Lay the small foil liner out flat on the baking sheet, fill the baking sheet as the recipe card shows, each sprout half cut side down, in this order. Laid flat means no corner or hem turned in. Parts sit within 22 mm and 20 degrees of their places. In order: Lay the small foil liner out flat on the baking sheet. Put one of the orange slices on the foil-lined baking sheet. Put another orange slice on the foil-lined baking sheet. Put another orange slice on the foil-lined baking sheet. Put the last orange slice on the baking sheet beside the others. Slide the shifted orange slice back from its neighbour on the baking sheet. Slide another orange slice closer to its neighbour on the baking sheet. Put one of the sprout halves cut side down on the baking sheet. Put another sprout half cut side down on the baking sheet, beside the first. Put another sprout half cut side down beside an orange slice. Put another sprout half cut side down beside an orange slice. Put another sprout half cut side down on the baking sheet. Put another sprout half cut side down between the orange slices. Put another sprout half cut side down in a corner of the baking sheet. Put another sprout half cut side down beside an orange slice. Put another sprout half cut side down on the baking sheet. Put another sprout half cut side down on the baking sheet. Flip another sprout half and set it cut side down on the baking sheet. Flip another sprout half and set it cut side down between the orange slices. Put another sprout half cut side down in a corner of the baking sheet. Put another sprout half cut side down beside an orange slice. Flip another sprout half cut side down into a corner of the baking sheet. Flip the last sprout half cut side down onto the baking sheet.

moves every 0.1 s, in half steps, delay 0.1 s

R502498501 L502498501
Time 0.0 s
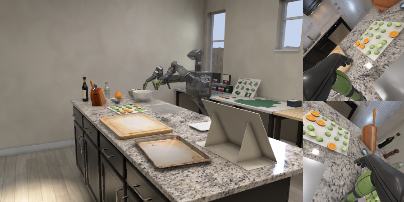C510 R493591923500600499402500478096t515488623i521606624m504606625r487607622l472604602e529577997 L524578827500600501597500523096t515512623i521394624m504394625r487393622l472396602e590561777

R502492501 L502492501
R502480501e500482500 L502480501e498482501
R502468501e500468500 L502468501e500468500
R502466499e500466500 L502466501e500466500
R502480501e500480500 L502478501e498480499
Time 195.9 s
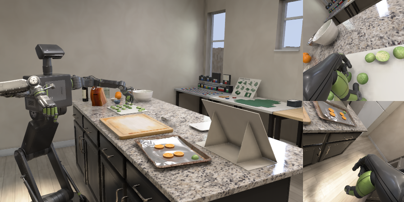C510 R361589602500600500583500445030t515515625i515578625m507544574r491541566l479539560e268552592 L446622863500600500452500412028t516483607i516422607m506457574r491460566l479461559e358564839

hold
hold
hold
L502510493
L504524491
L504534491
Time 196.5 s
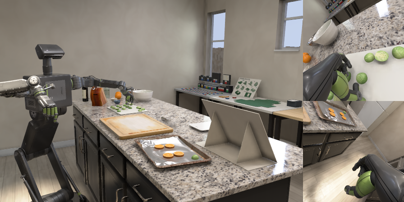C510 R361589602500600500583500445030t515515625i515578625m507544574r491541566l479539560e268552592 L447623862500600500452500412028t516483607i516422607m506457574r491460566l479461559e358564839

L502538493
L501532496
L499522498
L500510500
hold
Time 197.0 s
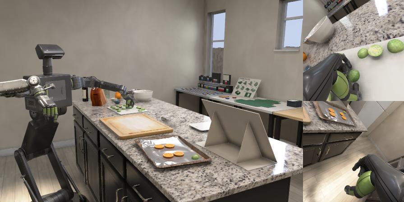C510 R362589602500600500583500445030t515515625i515578625m507544574r491541566l479539560e268552592 L447632861500600500452500412028t516483607i516422607m506457574r491460566l479461559e360565838

Lt500501500
Lt500495500i500505501
Lt501488500i501511501
Li501511501
Lt501491500i501512501
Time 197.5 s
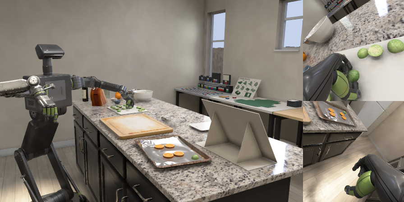C510 R361589602500600500583500445030t515515625i515578625m507544574r491541566l479539560e268552592 L448632861500600500452500412018t516476607i517429607m506457574r491460566l479461559e361565838

Lt500501500i500501500
Lt499503498i500503498m500500498r499500498l500500499
Lm500500497r500500497l500500497
Lt500498498i501505499m500500497
Lm500500497r500500497
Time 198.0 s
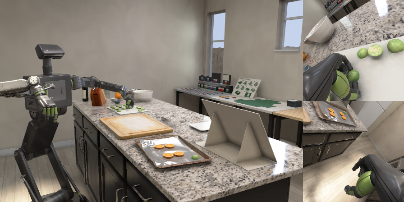C510 R361589602500600500583500445030t515515625i515578625m507544574r491541566l479539560e268552592 L448632861500600500452500412019t516478606i517432607m506457572r490460564l479461558e361565838

Li500503500m500500497r500500497l500499498
Lm500500497
L498498499m500500497r500499498l500499498
L498484499m500499498r500499498l500499498
L498464499
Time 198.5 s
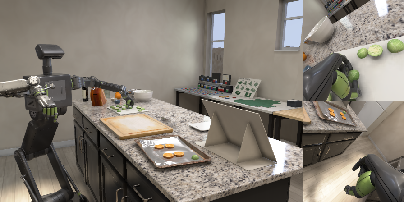C510 R361589602500600500583500445030t515515625i515578625m507544574r491541566l479539560e268552592 L447631860500600500452500412017t517476606i517431608m506456567r490460561l479460555e361565838

L499440498
L498424499e488498501
L498422499
L498434499
L499452498
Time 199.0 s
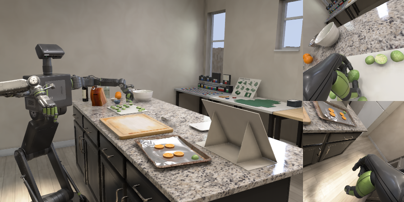C510 R361589602500600500583500445030t515515625i515578625m507544574r491541566l479539560e268552592 L447615861500600500453500412018t517476606i517431608m506456566r490459559l478459553e358563839

L499466498
L499482498t499499500i501505498r499499499
hold
hold
hold
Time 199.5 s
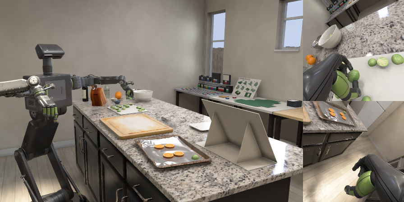C510 R362589602500600500583500445030t515515625i515578625m507544574r491541566l479539560e268552592 L447609861500600500452500412018t517477607i517432608m506456566r490458559l478459553e358562839

B503498500
L499496498 B509495500
B517490500
B524486500
B530483500
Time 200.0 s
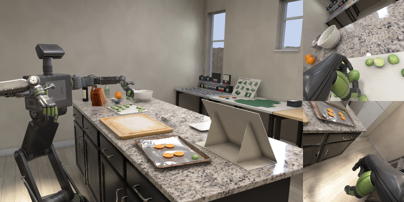C510 R363589597501600499583499445030t515515625i515578625m507544574r491541566l479539560e270552588 L449609856500600499453500412018t517477607i517432608m506456566r490458559l478459553e360562835

B536480500
B540477500
B546473499
B550471499
B554469500
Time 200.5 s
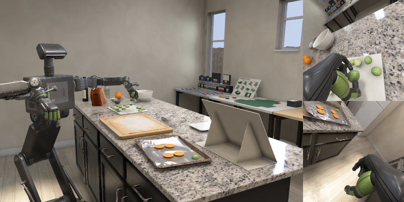C510 R375589575500600500583499445030t515515625i515578625m507544574r491541566l479539560e280552568 L461609833500600500452500412018t517477607i517432608m506456566r490458559l478459553e371562814

B557467500
B560466500
B561465499
B561464499
B561465500
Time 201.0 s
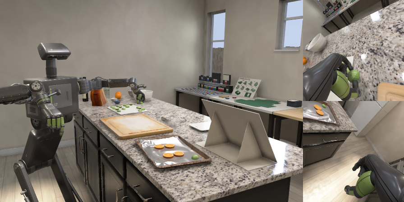C510 R391589541500600500583500445030t515515625i515578625m507544574r491541566l479539560e296552535 L478609800500600500452500412018t517477607i517432608m506456566r490458559l478459553e387562782

B561465500
B560466500
B558467500
B555468500
B551470499
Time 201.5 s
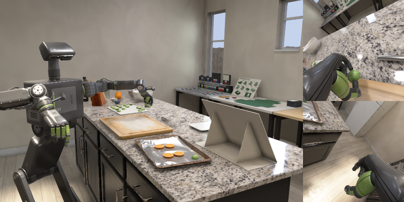C510 R408589507500600500583500445030t515515625i515578625m507544574r491541566l479539560e313552502 L495609766500600500452500412018t517477607i517432608m506456566r490458559l478459553e404562748

B547473499
B543475500
B537479500
B530483500
B525486500
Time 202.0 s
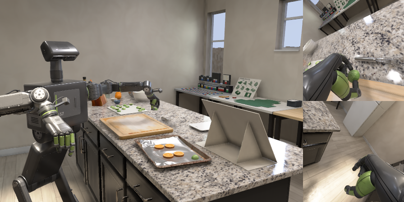C510 R421590481500600500583500444030t515515625i515578625m507544574r491541566l479539560e327552473 L508609740500600500452500412018t517477607i517432608m506456566r490458559l478459553e418562719

B519489500
B512493500
hold
hold
hold
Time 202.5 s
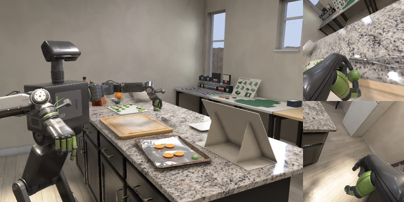C510 R424590475500600500583500444030t515515625i515578625m507544574r491541566l479539560e330552467 L511609734500600500452500412018t517477607i517432608m506456566r490458559l478459553e421562713

L502500477500504500500 B500500500
L511500443500508500500
L516500410500512500500
L520500386500518500500
L519502376500522500500
